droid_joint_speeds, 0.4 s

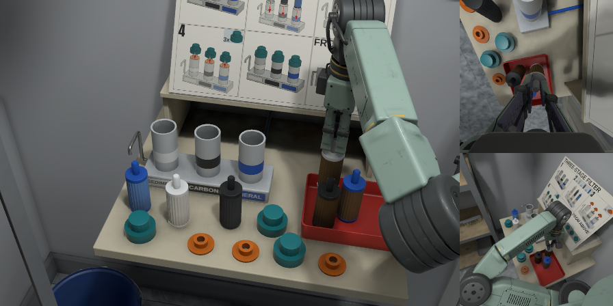R joints -76 111 53 131 50 101 114, 499 6 169, 0 0 -100, 0 -100 0, 12. Torso joints 557. Base. Camera 398 799 791, 28 -71 -65, -93 -38 1

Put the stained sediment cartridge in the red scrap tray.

[0.00, -0.08, 0.11, 0.12, 0.12, -0.08, -0.03, 0.92, 0.000, 0.000, 0.000, 0.000]
